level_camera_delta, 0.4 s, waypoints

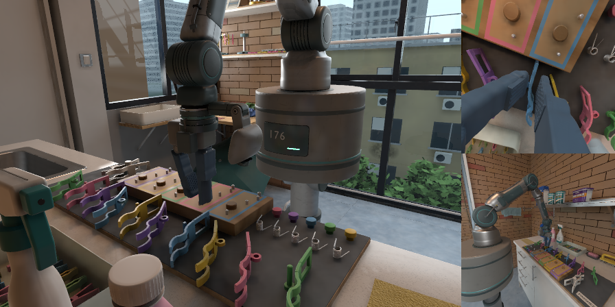R -61 251 560, 1 100 0, 83 0 -55, 15. Base. Camera 347, -1 28 96, 100 3 0

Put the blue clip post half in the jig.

R495555502500498501500 B500500500
